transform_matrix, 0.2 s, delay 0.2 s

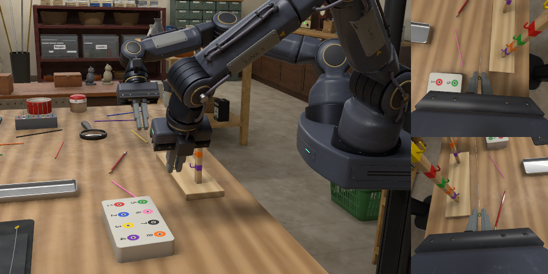R 617 -10 93, -19 61 -77, 96 29 0, 7. L 521 316 95, 14 -48 -86, -96 -29 0, 7. Base. Camera 494 1272 434, -4 -96 -28, -100 3 3
right matrix: -0.218 0.958 -0.186 0.617 0.736 0.287 0.613 -0.010 0.641 -0.003 -0.768 0.093; gripper: 0.007
left matrix: 0.251 -0.957 0.141 0.521 -0.827 -0.288 -0.482 0.316 0.502 0.004 -0.865 0.095; gripper: 0.007
base: 0.000 0.000 0.000

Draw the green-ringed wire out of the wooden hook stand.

right matrix: -0.219 0.959 -0.183 0.623 0.737 0.285 0.613 -0.013 0.639 -0.001 -0.769 0.036; gripper: 0.008
left matrix: 0.246 -0.958 0.151 0.526 -0.830 -0.288 -0.478 0.314 0.501 -0.008 -0.865 0.037
